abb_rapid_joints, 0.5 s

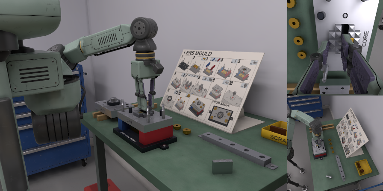R joints -75 107 58 128 56 103 32, 532 29 964, 0 0 -100, -100 6 0, 23. Torso joints 569. Base. Camera 76 -605 1188, 56 79 -24, 81 -58 -4
MoveAbsJ [-75.3,107.1,58.0,127.8,56.0,102.8,31.7], vmax, fine, tool0;
g_MoveTo 22.8;
Set_torso [569.0];
Set_base [0.0,0.0,0.0];

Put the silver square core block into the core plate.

MoveAbsJ [-75.3,106.9,58.2,128.1,56.3,102.6,31.6], vmax, fine, tool0;
g_MoveTo 33.0;
Set_base [0.0,0.2,0.0];
